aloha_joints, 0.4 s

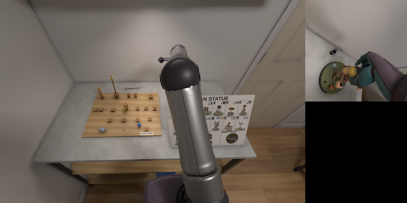R joints -17 45 -28 69 -5 36 14, 728 -60 225, -5 -28 -96, 97 -24 2, 26, tips 15 18 124, 15 75 125, 6 43 74, -10 41 65, -22 40 59. Torso joints 716. Base. Camera 22 152 760, 66 -2 -75, -3 -100 0
[-0.297, 0.785, -0.496, 1.197, -0.092, 0.620, 0.242, 0.27, 0.015, 0.018, 0.124, 0.015, 0.075, 0.125, 0.006, 0.043, 0.074, -0.010, 0.041, 0.065, -0.022, 0.040, 0.059, 0.716, 0.000, 0.000, 0.000]

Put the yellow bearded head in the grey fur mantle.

[-0.346, 0.723, -0.477, 1.218, -0.110, 0.644, 0.211, 0.28, 0.015, 0.018, 0.124, 0.015, 0.075, 0.125, 0.006, 0.044, 0.073, -0.010, 0.040, 0.066, -0.021, 0.040, 0.059, 0.716, 0.000, 0.000, 0.000]
